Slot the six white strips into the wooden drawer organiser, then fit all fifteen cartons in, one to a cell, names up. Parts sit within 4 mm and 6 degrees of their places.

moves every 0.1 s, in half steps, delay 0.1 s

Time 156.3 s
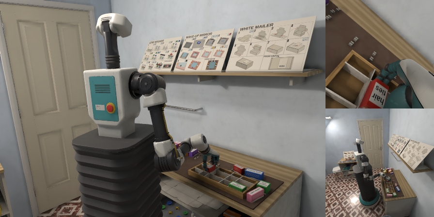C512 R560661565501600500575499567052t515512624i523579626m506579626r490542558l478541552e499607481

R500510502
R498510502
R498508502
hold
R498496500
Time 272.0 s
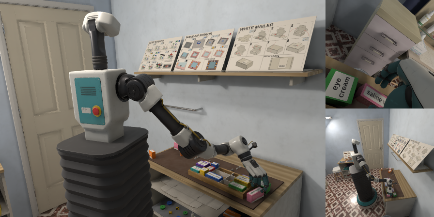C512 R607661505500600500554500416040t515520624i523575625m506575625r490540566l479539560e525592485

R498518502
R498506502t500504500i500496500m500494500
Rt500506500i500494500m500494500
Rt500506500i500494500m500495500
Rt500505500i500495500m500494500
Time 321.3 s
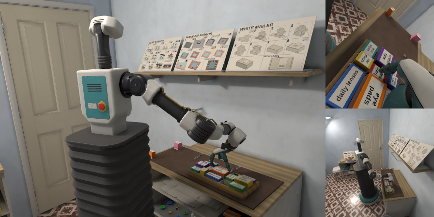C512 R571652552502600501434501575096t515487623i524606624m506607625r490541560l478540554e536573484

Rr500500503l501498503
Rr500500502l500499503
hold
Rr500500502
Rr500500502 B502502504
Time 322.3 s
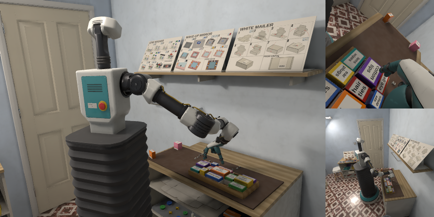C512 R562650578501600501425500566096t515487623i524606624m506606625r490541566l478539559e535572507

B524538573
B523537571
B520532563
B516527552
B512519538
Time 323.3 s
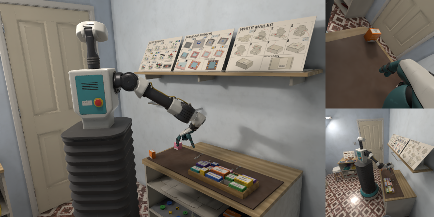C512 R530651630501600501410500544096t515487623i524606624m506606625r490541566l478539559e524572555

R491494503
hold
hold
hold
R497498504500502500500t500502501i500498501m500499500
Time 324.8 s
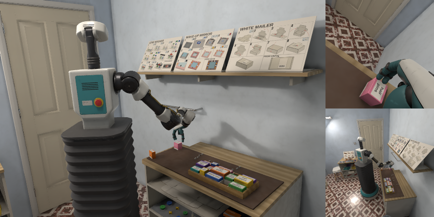C512 R519652671499600499436500577062t515508625i523586625m506585625r490541566l478539559e502589585

R490520529t500498500i501500500m500499500
Rt500503500i500498500m500498500
Rt500500499i500501500m500501500
R501496496500500498500i499500500
Rt500499500i500501500
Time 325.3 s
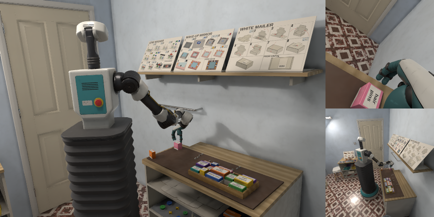C512 R518655675499600500440500580061t515509624i523585625m506585625r490541566l478539559e499589588

hold
R496502499
R496512497
R499518496
R499520496500500498500
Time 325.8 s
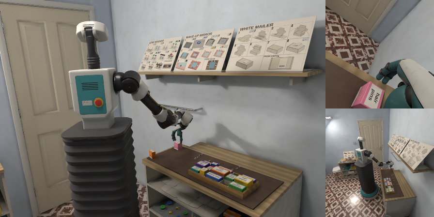C512 R518658674500600500440500580062t515508625i524586625m506585625r490541566l478539559e498589589

R498516498t500504500i500495500m500495500
R498510500
R498502500t500504500i500495500m500495500
Rt500504500i500495500m500495500
Rt500504500i500495500m500495500
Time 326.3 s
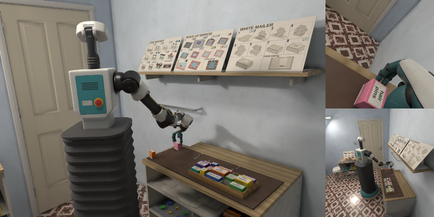C512 R518661675500600500440500580051t515513625i524580625m506579625r490541566l478539559e497589591

Rt500504500i500495500m500495500
Rt500504500i500495500m500495500
Rt500502500i500499500m500499500
R498482498t500507499i500498499m500498499r500500498l501501499
R498458498t501508499m500498499r500500497l501501497
R498432498t501509499i500496500m500496499
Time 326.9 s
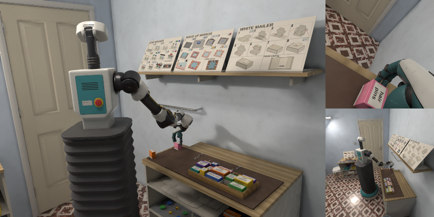C512 R519659675500600500440500580046t515515625i524576625m506576625r490541565l479539559e498590589

R496416497m500495499r500500497l500500498
R496416497t500507499i499495500r500500497l500500498
R496428497l500500498
R498448498r500500497l500501498
R498472498
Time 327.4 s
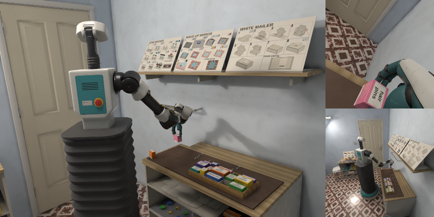C512 R518643674501600500440500580045t515515624i523576626m507576625r490541560l479540555e503588584

hold
Rt500508499i500496499r499501498l500501498
hold
hold
hold
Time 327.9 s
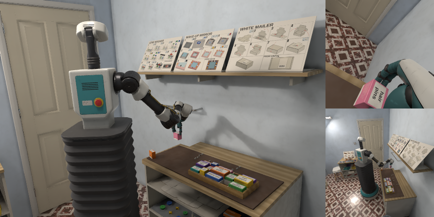C512 R519641674500600500440500580045t515515624i524575625m507576625r490542557l478541552e504588584

hold
R496496497
hold
hold
R498496498
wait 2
B497498496
B492494490
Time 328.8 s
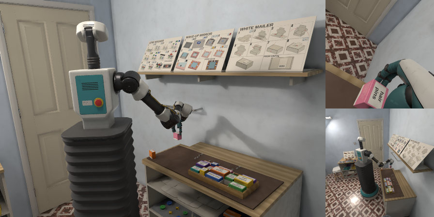C512 R519641674500600500440500580045t515515624i524575625m507576625r490542557l478541552e504588583

B485488482
B479484474
B473480467
B469477462
B466475458
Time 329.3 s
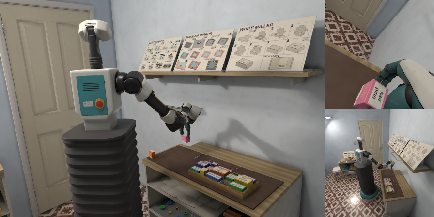C512 R538641650500600500448500586045t515515624i524575625m507576625r490542557l478541552e514588561

B464474456
B462473454
B462472454
B463473455
Rt502508499r500501500 B466475458
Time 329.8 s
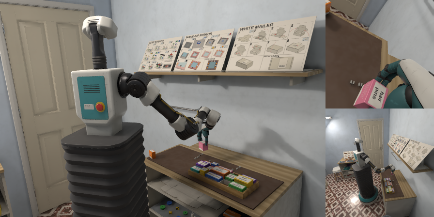C512 R563641608500600500463500593045t515515624i524575625m507576625r490542557l478541552e525588524

B469477461
B474481467
B479485474
B485488481
B491493489
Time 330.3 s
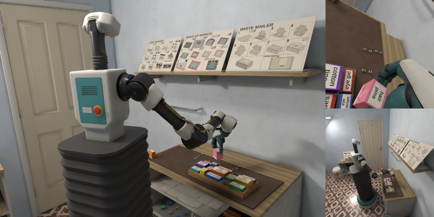C512 R576640577500600500473500596045t516515624i524576625m507575625r490542557l478541552e530588498

Rt499508499
hold
hold
hold
hold
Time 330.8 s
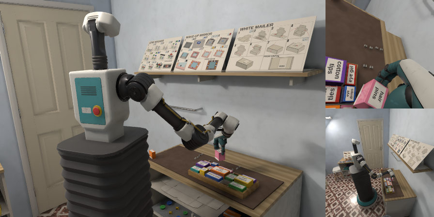C512 R577641576500600500474500597045t515515624i524576625m507575625r490542557l478541552e530588497

hold
hold
hold
hold
R495496469502492498500
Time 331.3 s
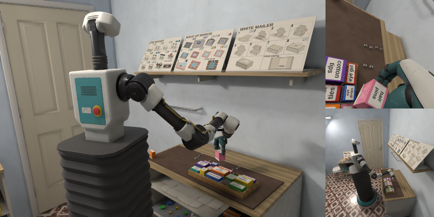C512 R577641575500600500474500597045t515515624i524576625m507575625r490542557l478541552e530588497

R492498434504482499500
R492498396505472497500
R490498379507468497500
R488498369507464497500
R485498370506464499500
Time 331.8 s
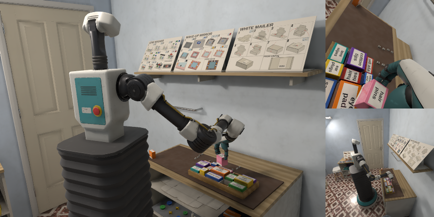C512 R576641553503600504455497589045t515515624i524575625m507575625r490542557l478541552e536579472

R486500377506466499500
R489506385506468499500
R492516408506474501500
R494524432504482501500
R495518465502490502500
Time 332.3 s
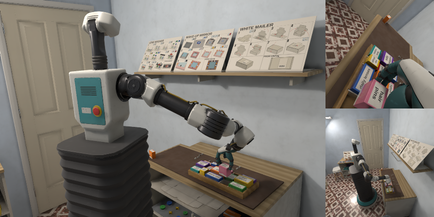C512 R573644529502599510436494576045t515515624i524575625m507575625r490542557l478541552e542560457

R496508485
hold
hold
hold
R498498502
R500504502500500498500
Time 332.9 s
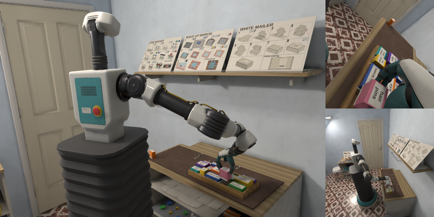C512 R573646528501599510434493575045t515515624i524575625m507575625r490542557l478541552e542561457

R500508502
R500510500
R498510502
R498510502500500498500
R498510502
